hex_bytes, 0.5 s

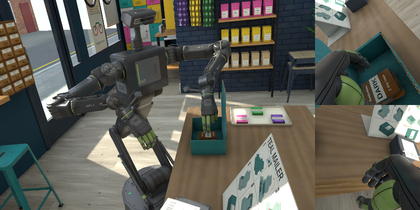R -106 567 924, 14 98 15, 70 1 -72, 26, tips 15 27 125, 21 67 126, 4 67 126, -12 67 121, -27 70 109. L 167 615 1092, 1 100 0, 13 0 99, 72, tips 15 -3 125, 24 -91 125, 7 -90 125, -10 -40 66, -21 -38 59. Base. Camera 1523, -5 40 92, 99 12 0

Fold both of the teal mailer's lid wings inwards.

8027FB7FE800800800BC680080080080080080080080080080080080080080080094588257481B80D52C3F2800800800800800800800800800800800800800800800800800800
